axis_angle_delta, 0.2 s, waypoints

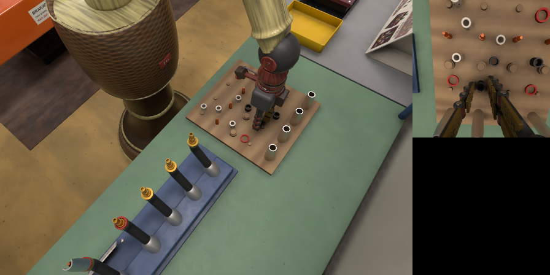R 598 -33 24, 0 0 -100, -5 100 0, 30. Camera 719 -423 711, -29 33 -90, 82 58 -5

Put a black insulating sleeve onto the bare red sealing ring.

position: 0.0 0.0 0.0; rotation: -0.32 0.95 -0.02 0.1; gripper: 1.5
